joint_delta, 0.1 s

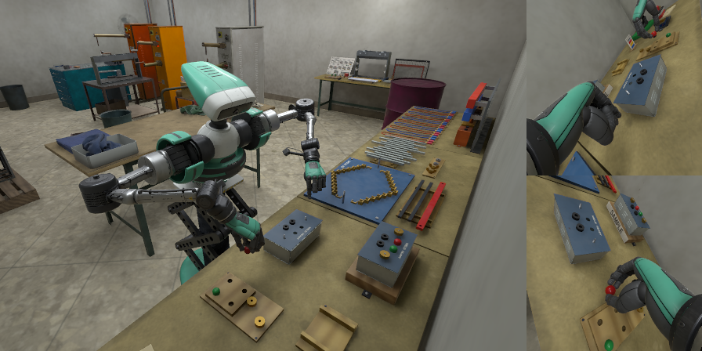R joints 133 85 -113 118 100 -60 -7, 478 -282 114, -3 -3 -100, 77 63 -4, 17, tips 15 30 124, 24 62 125, 7 62 125, -10 42 60, -21 41 55. L joints 130 69 -122 131 75 -24 22, 477 86 110, 23 -27 -94, -60 72 -35, 0, tips 21 -43 80, 18 -45 123, 6 -44 75, -10 -40 66, -22 -39 60. Torso joints 174. Base. Camera 936 -762 721, -56 68 -48, 78 63 -1

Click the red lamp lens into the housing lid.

R510411475515467545612485t500503499i500499500m500497499r500500500l500500499 L500499500500500499501500t501499500i500498500m500500500r500500500l500500500 B500500500
